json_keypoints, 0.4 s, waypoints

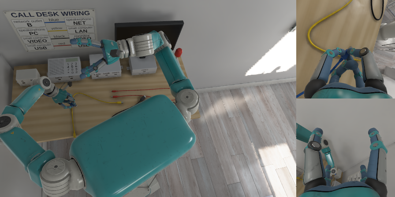R 305 51 630, 26 96 -7, 96 -27 -4, 126, tips 0 -73 123, 72 0 123, 0 72 123, -72 0 123. L 447 119 65, -38 -41 -83, -55 -62 56, 0, tips 0 15 122, 10 0 122, 0 17 79, -12 0 122. Base. Camera -116 159 1196, 30 -35 -89, -54 -83 15
{"right": {"points": [273.0, -63.9, 638.2, 234.5, 71.1, 632.9, 375.1, 31.9, 626.7], "thumb": [0.0, -72.6, 123.2], "index": [72.4, 0.0, 123.3], "middle": [0.0, 72.4, 123.3], "ring": [-72.4, 0.0, 123.3]}, "left": {"points": [492.3, 168.7, 163.9, 441.4, 112.9, 70.1, 452.4, 125.3, 58.9], "thumb": [0.0, 14.7, 122.3], "index": [10.4, 0.0, 122.2], "middle": [0.0, 17.1, 79.0], "ring": [-11.7, 0.0, 122.1]}, "base": [0.0, 0.0, 0.000]}

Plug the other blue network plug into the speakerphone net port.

{"right": {"points": [273.0, -63.9, 638.2, 234.5, 71.1, 632.9, 375.1, 31.9, 626.6]}, "left": {"points": [493.3, 173.3, 182.8, 461.3, 109.9, 85.6, 468.2, 125.5, 75.1], "thumb": [0.0, 14.4, 122.4], "index": [-7.3, 0.0, 112.1], "middle": [0.0, 16.8, 78.7], "ring": [6.8, 0.0, 110.8]}}
